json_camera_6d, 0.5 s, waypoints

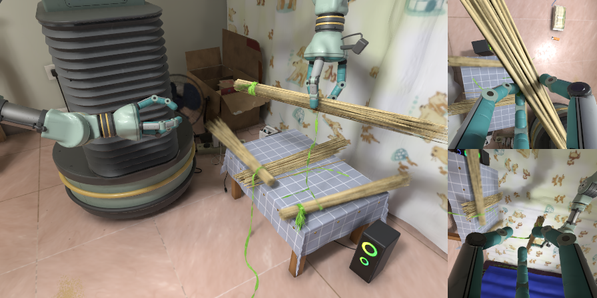R -133 -85 747, 92 -16 35, 19 -61 -77, 38, tips 0 -27 147, 23 14 147, -23 13 146. L 224 -112 654, -4 97 25, -57 18 -80, 28, tips 0 41 147, 8 -10 147, -8 -10 147. Camera 834, -2 -83 -56
{"right": {"position": [-0.133, -0.085, 0.747], "rotation": [-0.340, -0.777, 0.529, 0.189, -0.608, -0.771], "gripper": 0.038, "thumb": [0.000, -0.027, 0.147], "index": [0.023, 0.014, 0.147], "middle": [-0.023, 0.013, 0.146]}, "left": {"position": [0.224, -0.112, 0.654], "rotation": [0.819, 0.177, -0.546, -0.573, 0.180, -0.800], "gripper": 0.028, "thumb": [0.000, 0.041, 0.147], "index": [0.008, -0.010, 0.147], "middle": [-0.008, -0.010, 0.147]}}

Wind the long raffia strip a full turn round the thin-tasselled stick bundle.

{"right": {"position": [-0.100, -0.062, 0.751], "rotation": [-0.312, -0.809, 0.499, 0.239, -0.575, -0.782], "gripper": 0.038, "thumb": [0.000, -0.027, 0.147], "index": [0.023, 0.014, 0.146], "middle": [-0.023, 0.014, 0.146]}, "left": {"position": [0.177, -0.187, 0.621], "rotation": [0.234, 0.429, -0.872, -0.953, -0.075, -0.293], "gripper": 0.014, "thumb": [0.000, 0.012, 0.136], "index": [-0.005, 0.010, 0.135], "middle": [0.007, 0.008, 0.135]}}
